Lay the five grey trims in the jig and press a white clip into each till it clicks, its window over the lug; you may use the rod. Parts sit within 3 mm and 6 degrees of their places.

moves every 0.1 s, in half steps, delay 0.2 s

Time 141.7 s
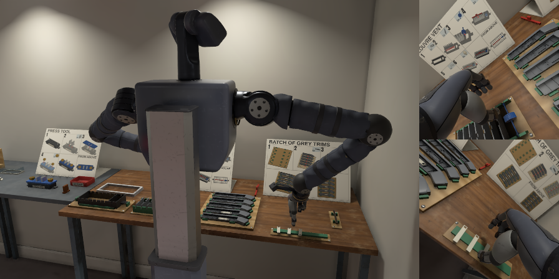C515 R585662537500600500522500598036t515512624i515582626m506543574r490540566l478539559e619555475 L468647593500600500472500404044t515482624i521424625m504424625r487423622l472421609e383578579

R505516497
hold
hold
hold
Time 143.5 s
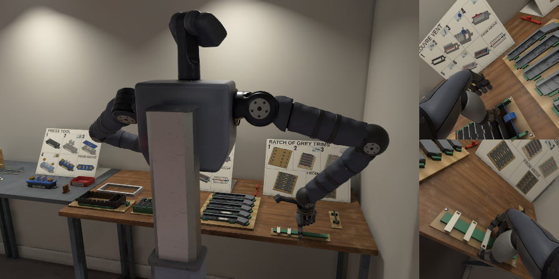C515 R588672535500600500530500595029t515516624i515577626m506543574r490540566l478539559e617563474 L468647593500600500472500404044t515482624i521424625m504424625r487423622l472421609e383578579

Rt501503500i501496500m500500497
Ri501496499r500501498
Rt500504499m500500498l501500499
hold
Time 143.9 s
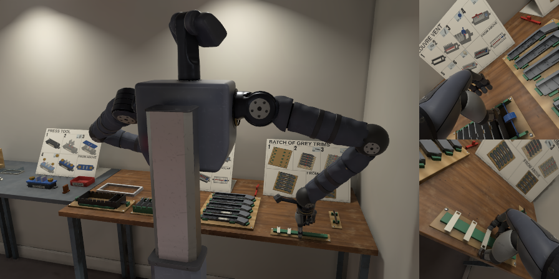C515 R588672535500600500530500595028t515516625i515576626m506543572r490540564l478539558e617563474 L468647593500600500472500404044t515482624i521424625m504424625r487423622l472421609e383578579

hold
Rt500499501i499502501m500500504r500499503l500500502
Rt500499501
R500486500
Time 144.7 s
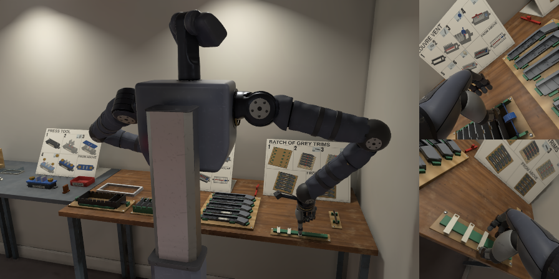C515 R588667536500600500529500596025t515519625i515575626m506543574r490540566l479539559e618560474 L468647593500600501472500404044t515482624i521424625m504424625r487423622l472421609e383578579

hold
hold
R511496488500510500500t500494500i500506500
R520494478500520500500t500493500
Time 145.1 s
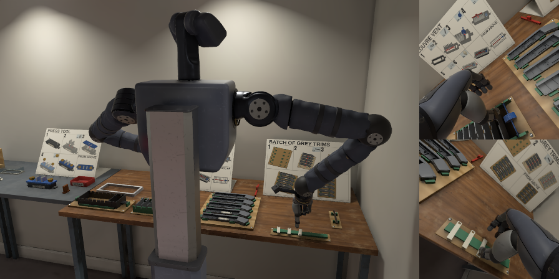C515 R585663538500600500522500598025t515519625i515575626m506543574r490540566l479539559e619556475 L468647593500600500472500404044t515482624i521424625m504424625r487423622l472421609e383578579

R517512481500516500500
R508532492500508500500
R500528498
hold
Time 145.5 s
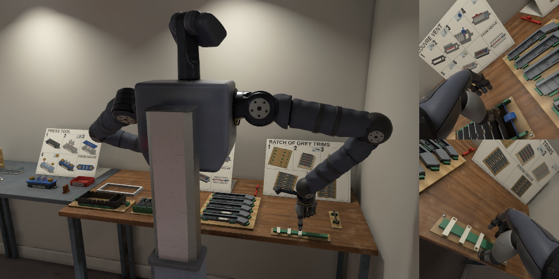C515 R588666535500600500532500595034t515513625i515581626m506543575r490540566l479539559e619557475 L468647593500600500472501404044t515482624i521424625m504424625r487423622l472421609e383578579

hold
hold
R500510500
R502520500
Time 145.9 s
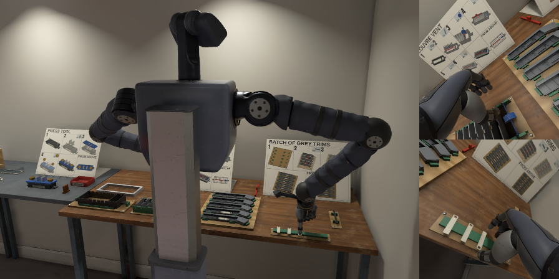C515 R588667535500600500532500595034t515512625i515581626m506543575r490540566l479539559e618558474 L468647593500600500472500404044t515482624i521424625m504424625r487423622l472421609e383578579

R502524500
R500520500
R500512500
hold
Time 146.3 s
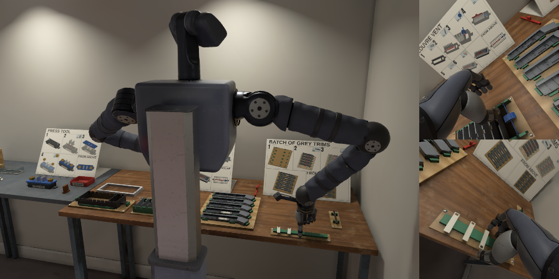C515 R588671535500600500532500595034t515512625i515581626m506543575r490540566l479539559e618561474 L468647593500600500472500404044t515482624i521424625m504424625r487423622l472421609e383578579

hold
hold
Rt500506500i500495500
hold
Ri500495500
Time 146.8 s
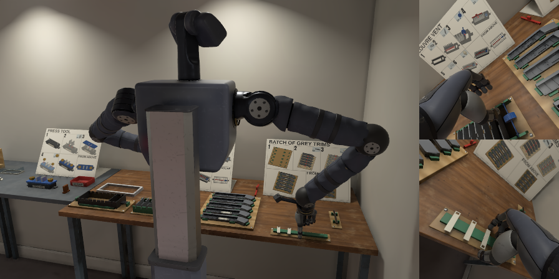C515 R588672535500600500532500595033t515513625i515580626m506543575r490540566l479539559e617563474 L468647593500600500472500404044t515482624i521424625m504424625r487423622l472421609e383578579

Rt500504499i500496499m500500499r500500499l500500499
Rm500500498r500501498
Rm500500497l500500498
Rt500504500r500501498
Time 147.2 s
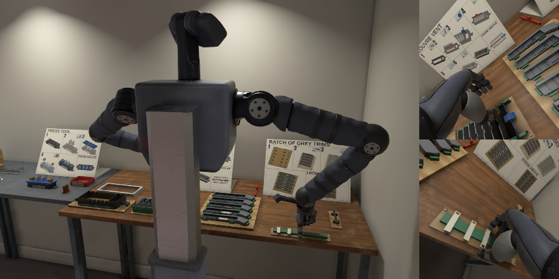C515 R588672535500600500532500595027t515517624i515576626m506543574r490540565l479539559e617563474 L468647593500600500472500404044t515482624i521424625m504424625r487423622l472421609e383578579

Rm500500498
Rl501500499
hold
hold
R498474501
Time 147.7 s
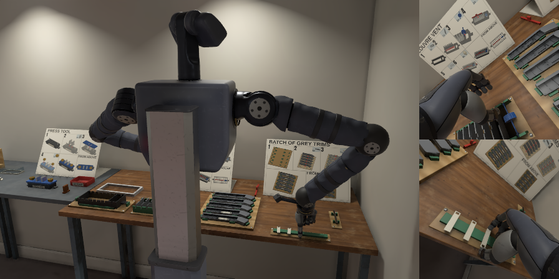C515 R588672535500600500532500595027t515518624i515577625m506543571r490541563l479539557e617563474 L468647593500600500472500404044t515482624i521424625m504424625r487423622l472421609e383578579

R493448504500496500500
R472442524500480500500
R446454547500462502500
R423472564500448502500
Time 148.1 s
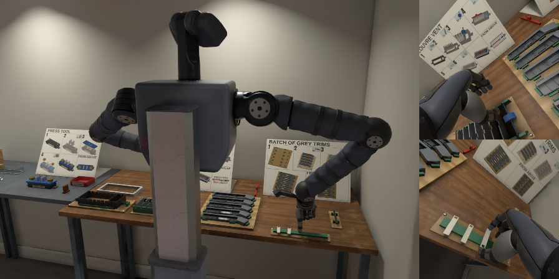C515 R586664537500600500527500596027t515518624i515577625m506543571r491541563l479539557e619556475 L468647593500600501472501404044t515482624i521424625m504424625r487423622l472421609e383578579

R411488573500438500500
R405498578500434500500
R405500580500434500500
R405498580500434500500
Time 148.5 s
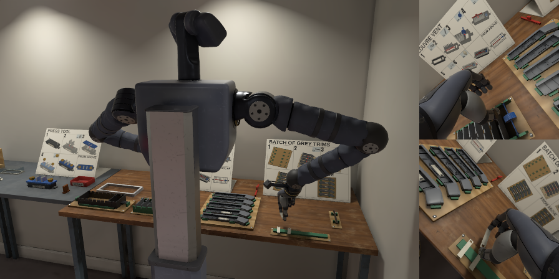C515 R568660551500600500484500599027t515518624i515577625m506543571r491541563l479539557e617566479 L468647593500600501472501404044t515482624i521424625m504424625r487423622l472421609e383578579

R405498580500432500500e490546602
R405500580502432500500e485534622
R407498581502434500500e477524632
R407498579500434502500e467514640
